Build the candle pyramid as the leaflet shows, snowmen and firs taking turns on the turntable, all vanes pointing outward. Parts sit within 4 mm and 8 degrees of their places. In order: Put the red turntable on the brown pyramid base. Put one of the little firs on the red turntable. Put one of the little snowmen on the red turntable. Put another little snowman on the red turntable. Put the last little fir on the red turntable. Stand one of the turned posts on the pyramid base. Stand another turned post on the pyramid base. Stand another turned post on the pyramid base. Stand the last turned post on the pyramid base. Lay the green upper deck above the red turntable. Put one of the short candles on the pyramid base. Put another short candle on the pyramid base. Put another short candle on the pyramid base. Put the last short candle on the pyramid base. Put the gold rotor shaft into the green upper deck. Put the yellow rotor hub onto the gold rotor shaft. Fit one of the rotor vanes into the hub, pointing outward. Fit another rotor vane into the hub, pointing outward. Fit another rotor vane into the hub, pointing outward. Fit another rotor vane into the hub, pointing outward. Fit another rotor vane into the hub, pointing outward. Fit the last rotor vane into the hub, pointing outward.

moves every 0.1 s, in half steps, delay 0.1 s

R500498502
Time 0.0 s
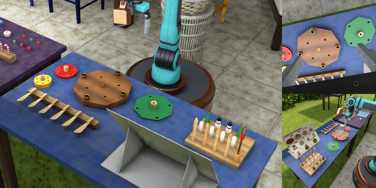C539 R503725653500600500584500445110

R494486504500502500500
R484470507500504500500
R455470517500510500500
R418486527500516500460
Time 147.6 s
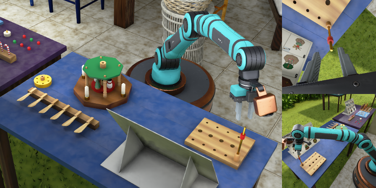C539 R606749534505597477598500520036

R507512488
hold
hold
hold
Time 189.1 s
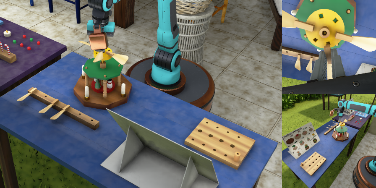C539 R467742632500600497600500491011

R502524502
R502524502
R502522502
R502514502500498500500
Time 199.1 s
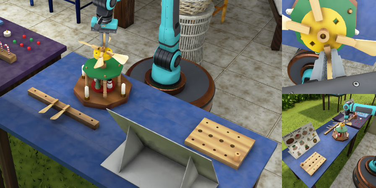C539 R469748652498600504400497508012

R502498502
R502484502
R500460502
R490442493500488500500
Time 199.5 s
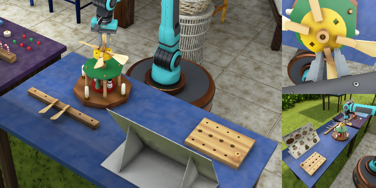C539 R469747652498600504400497508022

R475434483500468500500
R456448467500444500500
R442472455500426500500
R435498448500416500500
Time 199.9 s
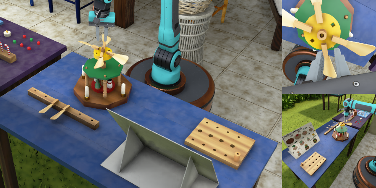C539 R464738648497600503401498487022

R435518446498410500500
R435532446498410498508
R437540448498410498500
R437550448498410500500
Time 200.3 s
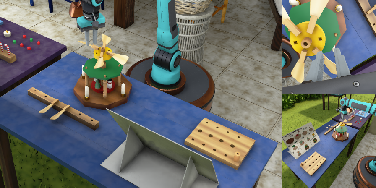C539 R454740640497600502417499444023

R439554448498410500500
R441558451500410500500
R441562451500410500500
R441564451500408500500
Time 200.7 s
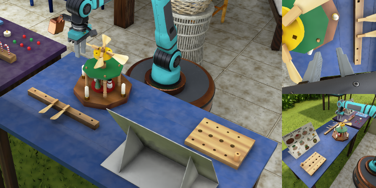C539 R443749631498600500458499409030

R441564451500408500500
R441564451500410500500
R443568453500410500500
R443576453500410498500
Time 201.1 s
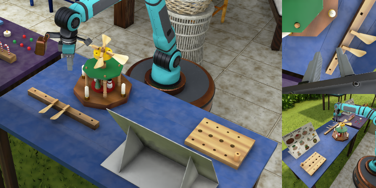C539 R433761622499600500511500401030

R441584451500410498500
R443592451500414500500
R446600455500420500500
R458592466498436500500
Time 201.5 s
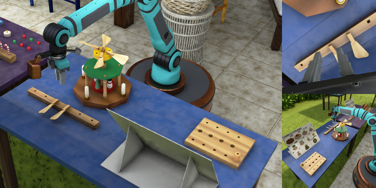C539 R422775613500600500560500420030

R473576478500456500500
R487550489498476500500
hold
hold
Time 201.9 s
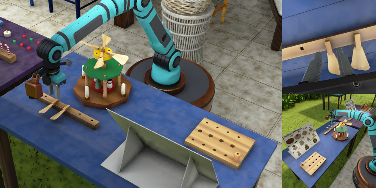C539 R416789609500600500582500442030

hold
hold
R502516500
R502532502
R502540502
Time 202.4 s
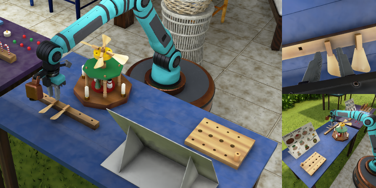C539 R416792608500600499582500443030

R502534502
R502518502
R502508500500500500470
hold
